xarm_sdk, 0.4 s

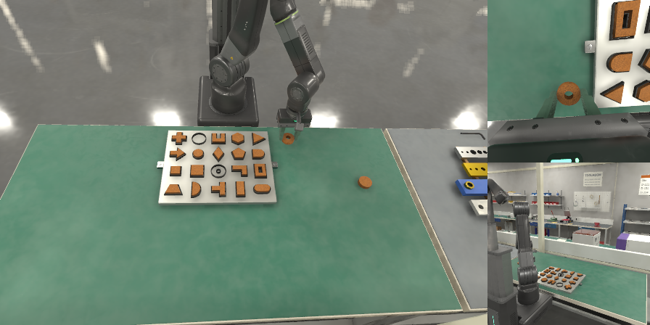R 315 215 69, -1 1 -100, 0 -100 -1, 45. Base. Camera 1004 -47 853, -59 9 -80, 6 100 7
arm.set_servo_cartesian([314.7, 214.8, 69.4, -179.7, 0.6, 0.2])
arm.set_gripper_position(348)
base.move(0.0, 0.0, 0.0)

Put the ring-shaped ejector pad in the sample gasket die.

arm.set_servo_cartesian([358.6, 123.4, 69.0, -180.0, 0.3, 0.2])
arm.set_gripper_position(271)
base.move(-0.1, 0.0, 0.0)
